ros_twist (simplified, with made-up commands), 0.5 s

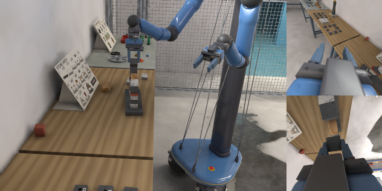R 652 -45 280, 14 31 -94, -91 42 1, 44. L 511 391 366, 86 35 -37, 38 -93 0, 62. Base. Camera 1339 1346 796, -43 -79 -43, -88 46 3

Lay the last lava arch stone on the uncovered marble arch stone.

right_twist: {linear: {x: 0.037, y: 0.089, z: -0.082}, angular: {x: 0.01, y: 0.00, z: 0.03}}
right_gripper: {position: 0.035}
left_twist: {linear: {x: 0.000, y: 0.000, z: 0.000}, angular: {x: 0.00, y: 0.00, z: 0.00}}
left_gripper: {position: 0.062}
cmd_vel: {linear: {x: 0.000, y: 0.000}, angular: {z: 0.000}}
